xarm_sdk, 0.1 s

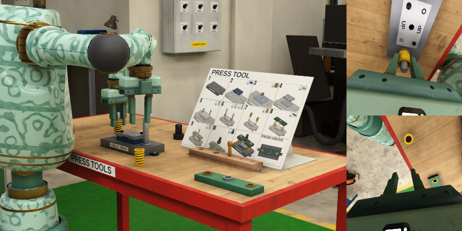R 328 -248 159, -2 0 -100, 97 26 -2, 35. L 310 110 81, 0 0 -100, -86 -51 0, 31. Base. Camera 87 -1723 439, 22 96 -18, 97 -22 0
right.set_servo_cartesian([328.2, -247.7, 158.7, -179.0, -0.4, 104.9])
right.set_gripper_position(268)
left.set_servo_cartesian([309.8, 109.6, 81.5, 180.0, 0.2, -59.4])
left.set_gripper_position(237)
base.move(0.0, 0.0, 0.0)

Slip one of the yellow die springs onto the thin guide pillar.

right.set_servo_cartesian([327.9, -248.1, 158.8, -179.0, -0.4, 104.9])
left.set_servo_cartesian([309.3, 109.8, 70.1, 180.0, 0.1, -59.4])
left.set_gripper_position(162)
base.move(-0.1, 0.2, 0.0)
